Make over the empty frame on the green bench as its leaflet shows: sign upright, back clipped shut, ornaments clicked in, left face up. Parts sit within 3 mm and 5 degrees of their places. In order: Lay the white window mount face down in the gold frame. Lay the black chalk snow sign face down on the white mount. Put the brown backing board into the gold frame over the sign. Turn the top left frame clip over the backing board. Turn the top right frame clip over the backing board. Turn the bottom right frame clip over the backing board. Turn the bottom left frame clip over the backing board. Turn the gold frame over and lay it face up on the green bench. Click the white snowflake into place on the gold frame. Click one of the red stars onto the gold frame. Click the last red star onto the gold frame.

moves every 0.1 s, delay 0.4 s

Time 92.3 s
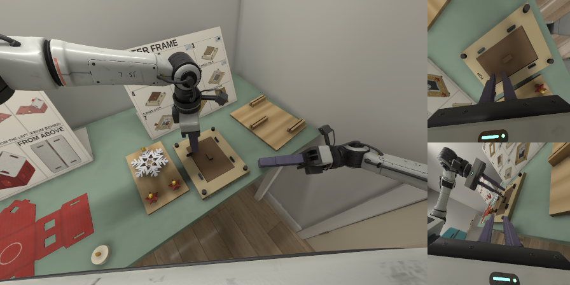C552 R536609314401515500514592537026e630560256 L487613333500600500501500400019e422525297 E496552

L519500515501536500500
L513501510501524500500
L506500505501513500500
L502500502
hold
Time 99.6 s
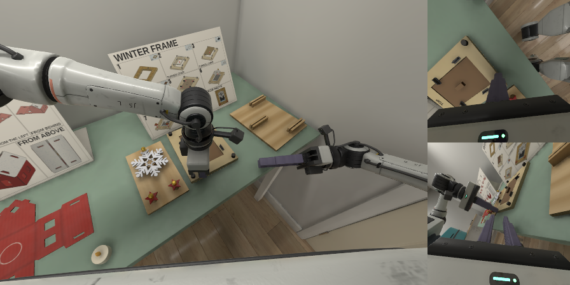C552 R536609314401515500514592537026e630561256 L493618309500600500521500402000e423525298 E496552

L499500501500498500500
L500499500
hold
hold
hold
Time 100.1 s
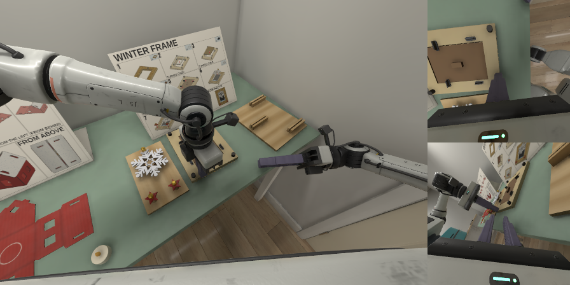C552 R536609314401515500514592537026e630561256 L492617310500600500556500417000e423525297 E496552

hold
L500496500500497500500
L501492501500492500500
L507490504500482500500
L514491507500472500500
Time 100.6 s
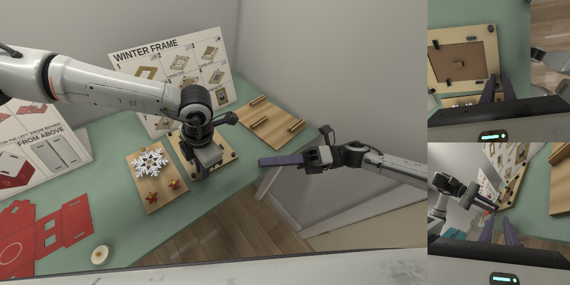C552 R536609314401515500514592537026e630560256 L493617310500600500556500417018e423525297 E496552

L521494510500463500500
L526498513500456500500e528497504
L529500514500452500500
L529500515501451500500
L529500515501452500500
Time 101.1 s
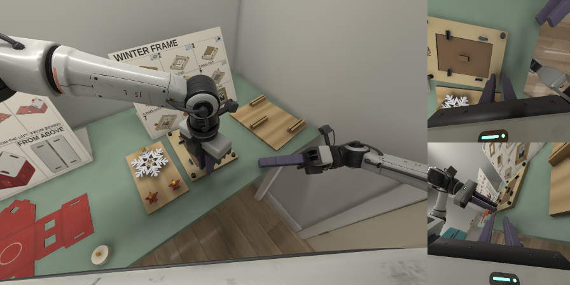C552 R536609314401515500514592537026e630561256 L497613312500600500580500440018e425523298 E496552

L527500514500455499500
L522500511500465499500
L515500507501476500500
L507501503501488500500
hold
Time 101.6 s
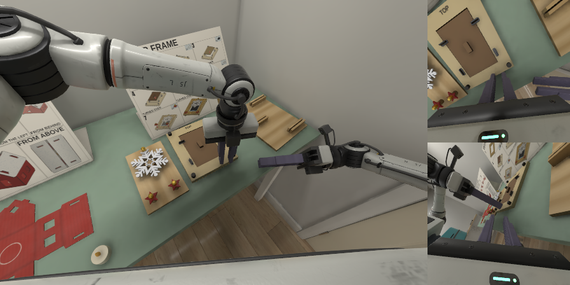C552 R536609314401515500514592537026e630560256 L514613320500600499594501533018e445524299 E496552

L500500501
hold
L499500501
L496500505
L491500512
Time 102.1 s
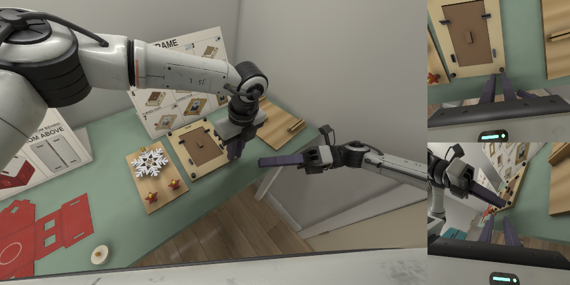C552 R536609314401515500514592537026e630560256 L518613322500600500585500553018e450524299 E496552

L485500521500501500500
L481500527500502500500
L484500523
L489500517500501500500
L495500509
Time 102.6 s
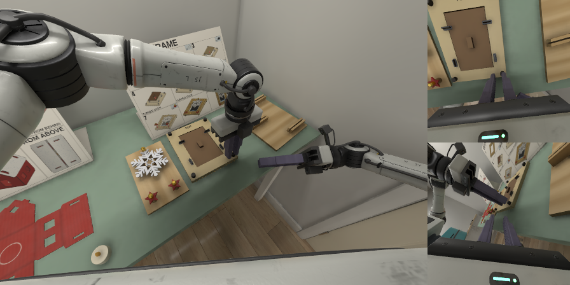C552 R536609314401515500514592537026e630560256 L514613328500600500585500552018e448525299 E496552

hold
L500500500
hold
L500501500
L499504500
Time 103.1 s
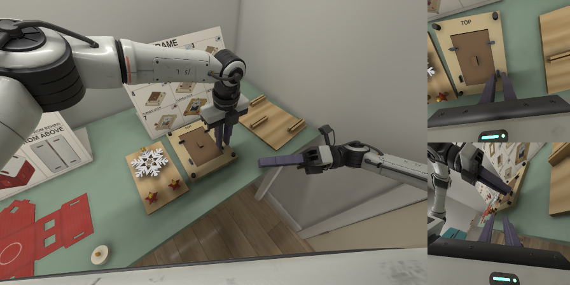C552 R536609314401515500514592537026e630560256 L509613335500600500586500551018e446527299 E496552

L499508500
L499509500
L500509500500500500482
hold
hold
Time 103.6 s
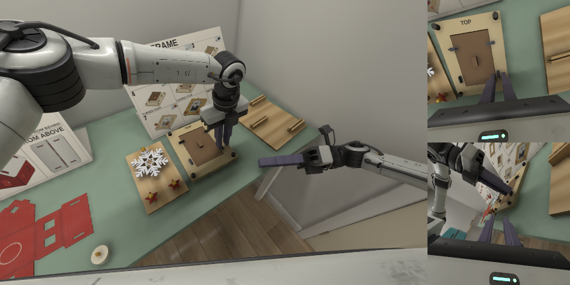C552 R536609314401515500514592537026e630560256 L509614335500600500586500551018e446527300 E496552

L500500500
hold
hold
L500501500
L500505500
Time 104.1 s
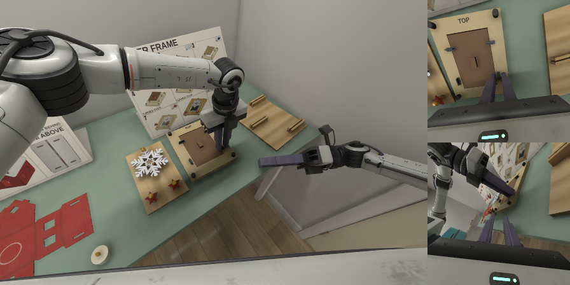C552 R536609314401515500514592537026e630560256 L509617335500600500586500551010e446529300 E496552

L500509500500502500500
L499510499500511500500
L498510499500523500500
L497510499500538500500
L496510499500549501500
L496510500500553501500
L496510500500554500500
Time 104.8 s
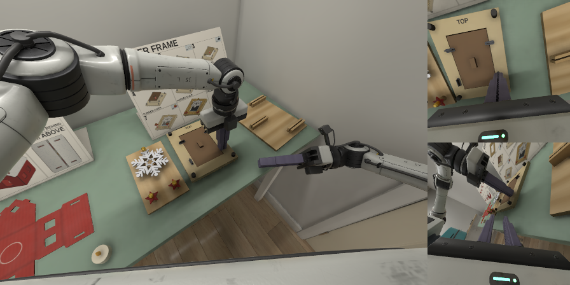C552 R536609314401515500514592537026e630561256 L508617336500600500591500542002e445529300 E496552

L496510501500555500500
L497510501500553500500
L498510501500543500500
L499509501500532500500
L500506500499518500500
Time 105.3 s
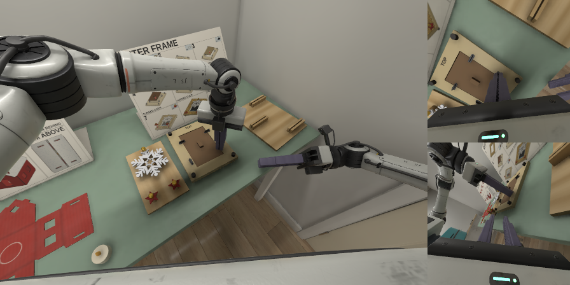C552 R536609314401515500514592537026e630561256 L506617336500600500589500455003e442531300 E496552

L500502499499507500516
hold
L500501499
hold
L500500500500501500500
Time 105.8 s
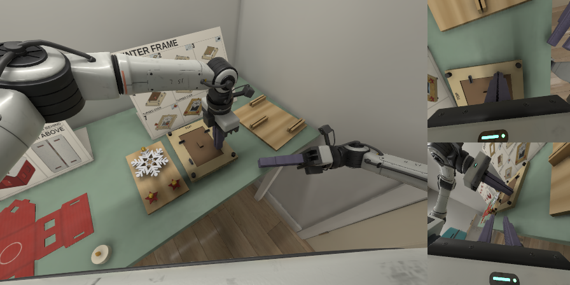C552 R536609314401515500514592537026e630561256 L505617336500600500550500414003e442532300 E496552

L500496499500504500500
L499492499500508500500
L494490496500518500500
L488491491500529500500e484490499
L481494486500538500500
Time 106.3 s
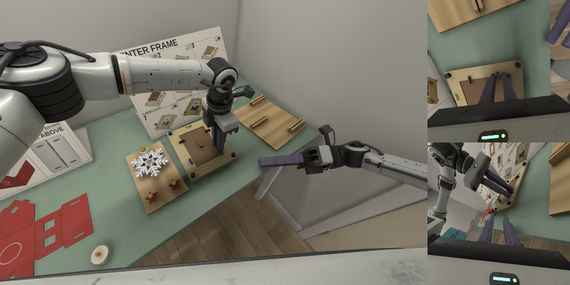C552 R536609314401515500514592537026e630560256 L505617336500600500549500413019e441532300 E496552

L476498483500545500500
L474500481500548500500
L474500481499548500500
L474500482499547501500
L475501483500545501500
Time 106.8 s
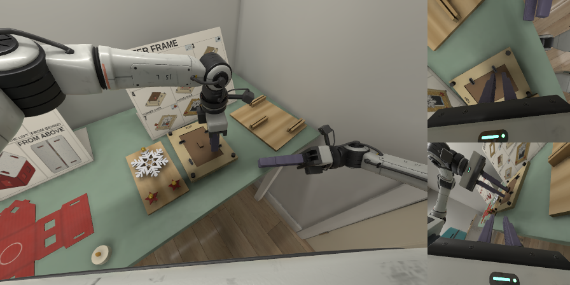C552 R536609314401515500514592537026e630561256 L500613332500600500508500400019e434529300 E496552

L481501486500536500500
L487500490499524501500
L494500495499512501500
hold
hold
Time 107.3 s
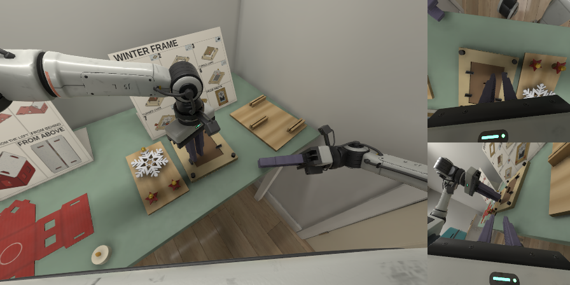C552 R536610314401515500514592537026e630561256 L485613321501600501423501436019e415528295 E496552

L499504501
L499509501499501500500
L499511501
L500509501500501500482
L500505501
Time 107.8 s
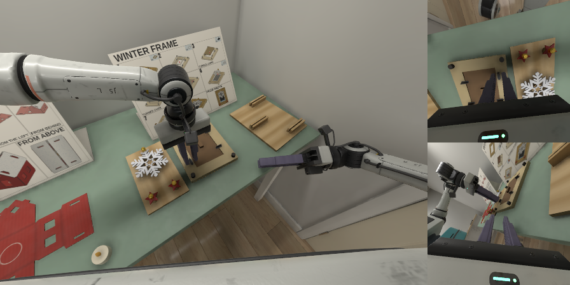C552 R536610314401515500514592537026e630561256 L483613320500600500414500449019e414528295 E496552

hold
hold
hold
hold
L499502500
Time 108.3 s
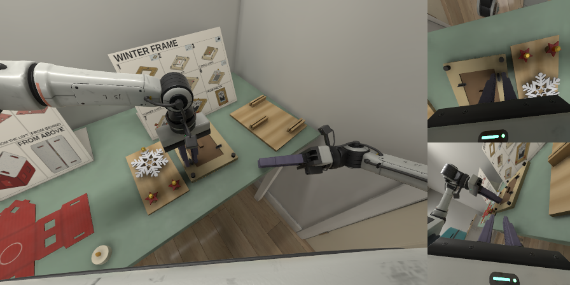C552 R536610314401515500514592537026e630561256 L482617320500600499413500451019e414531295 E496552

L499506500
L499510500500498500500
L500511500500489500500e503501501
L501511501499477501500
L501511502499463501500
L502511503500452500500
